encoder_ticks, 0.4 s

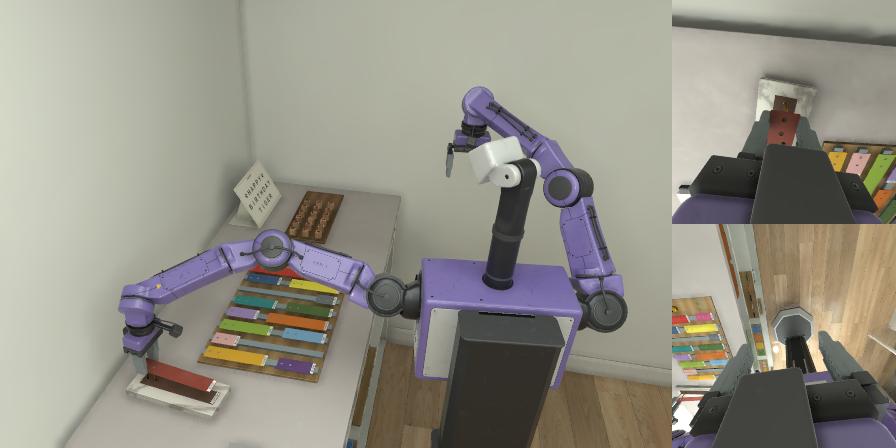R joints 146 -11 47 44 30 -132 89, 488 30 1269, 0 0 -100, 0 -100 0, 94. L joints 147 67 -104 53 76 -83 -17, -11 841 934, 2 7 -100, 97 -22 0, 39. Torso joints 729. Base. Camera -972 280 1998, 84 7 -54, 9 -100 1
3713,1924,2579,2546,2394,550,3057,94,3716,2809,861,2654,2911,1107,1857,39,729,0,0,2048

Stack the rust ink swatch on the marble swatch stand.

3713,1924,2579,2545,2394,550,3058,94,3712,2814,868,2654,2909,1120,1850,33,729,0,0,2048
